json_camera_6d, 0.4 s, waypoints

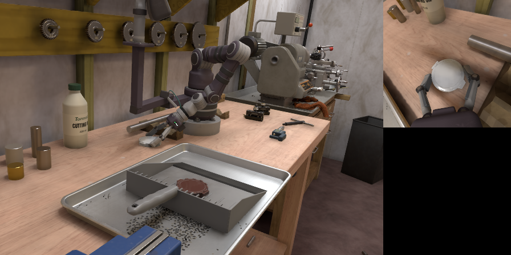R -124 36 1005, -78 62 -4, -28 -31 91, 67. Camera 353, 8 -95 -29
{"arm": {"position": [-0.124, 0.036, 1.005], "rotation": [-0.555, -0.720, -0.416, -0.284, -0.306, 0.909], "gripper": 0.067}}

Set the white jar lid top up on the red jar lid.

{"arm": {"position": [-0.117, 0.027, 1.005], "rotation": [-0.555, -0.720, -0.416, -0.284, -0.306, 0.908], "gripper": 0.057}}
